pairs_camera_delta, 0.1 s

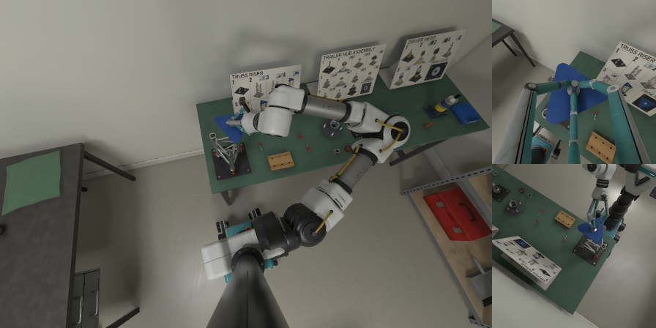R -51 -184 780, -48 -23 85, 87 -23 43, 19, tips 0 -12 200, 9 10 201, -19 11 199. Base. Camera 1867, 0 -36 -93

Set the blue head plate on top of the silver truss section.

position x=-33 y=+26 z=+5 rotation rx=+0.4 ry=-1.6 rz=-2.6 grip=-15 thumb thumb_x=+0 thumb_y=+7 thumb_z=-2 index index_x=-6 index_y=-11 index_z=-4 middle middle_x=+0 middle_y=+0 middle_z=+0 | base forward=+0 left=+0 turn_left=+0.0
